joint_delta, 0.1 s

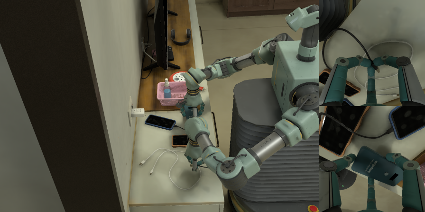R joints 44 32 -47 110 118 -150 -158, 449 -186 64, 0 0 -100, 11 -99 0, 76, tips 0 -50 147, 42 21 148, -36 19 148. L joints 65 31 -83 105 -147 109 117, 451 125 37, 0 0 -100, 18 98 0, 6, tips 0 13 133, 8 -6 132, -8 -7 132. Torso joints 49. Base. Camera 507 1217 1280, 6 -77 -63, -100 -2 -7

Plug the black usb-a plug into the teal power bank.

R503501498501503500502485t500504501i485495498m517494497 L503501501503502504500494t500496498i497503497m503504496 B500500500
